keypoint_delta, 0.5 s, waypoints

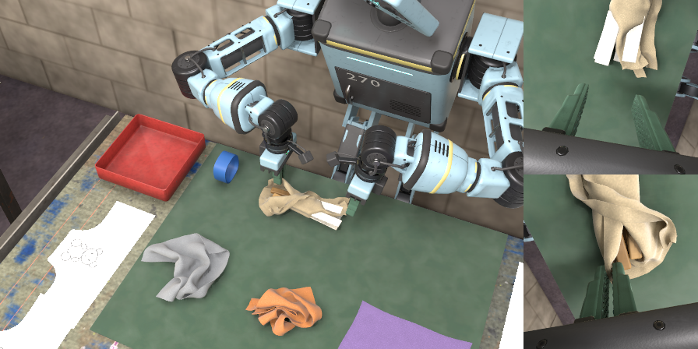R 3 1247 1073, 0 100 1, -45 1 -89, 7. L 182 1202 953, -15 99 8, 44 -1 90, 51. Base. Camera 2158, -3 75 66, 100 3 0

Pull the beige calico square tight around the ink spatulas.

R514509514502501505498501497 L500500500 B500500500
